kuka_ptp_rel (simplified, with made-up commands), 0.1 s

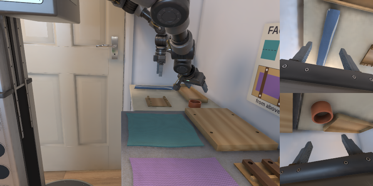R joints 72 -9 -124 52 -11 -20 -66, 684 123 103, 62 45 -64, -59 81 0, 80. L joints 87 40 -125 67 -54 11 -63, 574 449 106, 0 0 -100, -8 -100 0, 75. Torso joints 826. Base. Camera 267 -686 335, 15 94 -30, 99 -15 5

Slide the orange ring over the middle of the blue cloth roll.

R: PTP_REL {A1 -0.23, A2 -0.01, A3 -0.11, A4 -0.39, A5 0.22, A6 0.24, A7 -0.15}
L: PTP_REL {A1 -0.24, A2 -0.07, A3 0.08, A4 -0.12, A5 0.10, A6 -0.07, A7 -0.01}
SET_torso({t1 -8.2})
